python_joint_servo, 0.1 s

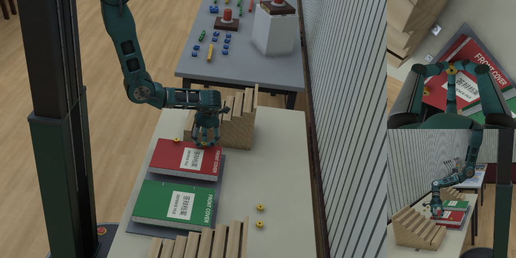R joints -25 6 73 41 -74 92, 355 208 817, 0 0 -100, 23 -97 -1, 17, tips 0 -14 151, 13 7 151, -18 10 152. Torso joints 832. Base. Camera 484 -1265 1900, -10 82 -57, 99 16 6
arm.servo_j([-0.443, 0.107, 1.278, 0.718, -1.294, 1.608])
arm.gripper.move(0.017)
arm.move_thumb(0.000, -0.014, 0.151)
arm.move_index(0.013, 0.007, 0.151)
arm.move_middle(-0.018, 0.010, 0.152)
torso.move(0.832)
base.move(0.000, 0.000, 0.000)

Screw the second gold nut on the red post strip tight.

arm.servo_j([-0.446, 0.096, 1.291, 0.715, -1.293, 1.618])
arm.gripper.move(0.003)
arm.move_thumb(0.000, -0.013, 0.150)
arm.move_index(0.009, 0.006, 0.149)
arm.move_middle(-0.014, 0.008, 0.150)
